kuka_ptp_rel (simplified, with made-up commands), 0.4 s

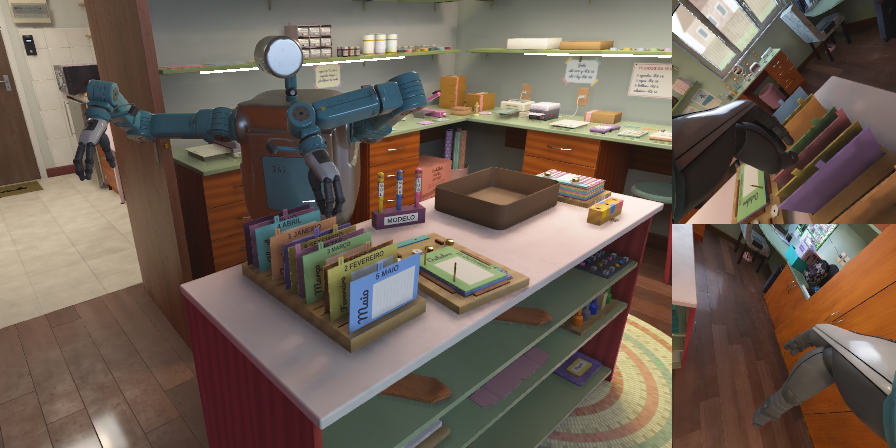R joints -42 83 84 114 87 -84 17, 432 -477 1049, 0 0 -100, 100 0 0, 96, tips 15 -12 123, 21 106 124, 4 106 125. L joints 131 28 -112 100 74 -94 111, 585 196 1010, 6 6 -100, -72 -69 -9, 10, tips 15 -34 124, 21 -60 125, 4 -59 125. Torso joints 215. Base. Camera 1562 395 1385, -91 -17 -38, -17 99 -3

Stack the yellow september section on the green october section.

R: PTP_REL {A1 0.05, A2 -0.02, A3 0.06, A4 -0.07, A5 0.05, A6 -0.06, A7 -0.08}
L: PTP_REL {A1 -4.76, A2 -4.40, A3 -3.53, A4 -1.48, A5 -2.69, A6 0.05, A7 8.84}
L: GRIP(10.0)
